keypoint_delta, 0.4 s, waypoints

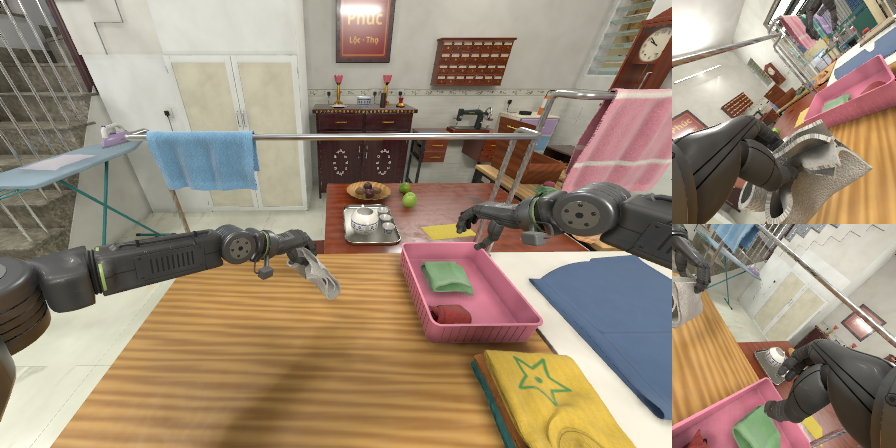R 293 308 438, -14 95 27, -44 -31 84, 36, tips 13 15 105, 18 63 105, 3 63 105, -11 64 102, -23 65 91. L -69 407 483, 34 90 27, -70 43 -57, 7, tips 12 -27 104, 18 -48 106, 8 -46 107, -11 -43 102, -23 -40 92. Base. Head 0 32. Camera 1381, 0 53 85, 100 0 0

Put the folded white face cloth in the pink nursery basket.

R501500500498499503502501496t500500500i500500500m500500500r500500500l500500500 L630442525475495534452501536t505467484i499518492m497513493r501503499l500500500 B500500500 E500500
